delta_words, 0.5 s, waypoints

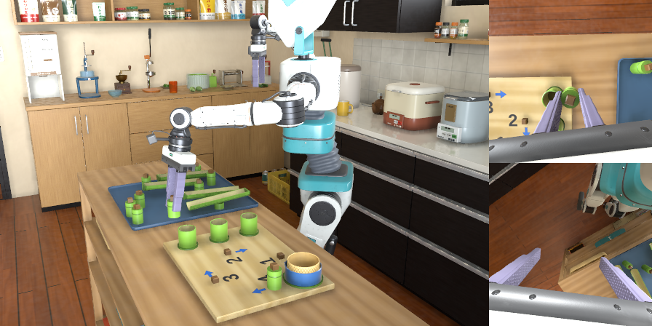R 61 282 2172, 0 100 0, -23 0 -97, 128. L -216 526 1315, -14 99 -9, -55 0 84, 34. Base. Camera 656, 0 29 96, 100 1 0

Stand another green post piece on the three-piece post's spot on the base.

R right 0 L right 96 down 22 near 174 ccw 12 close 7 B500500500
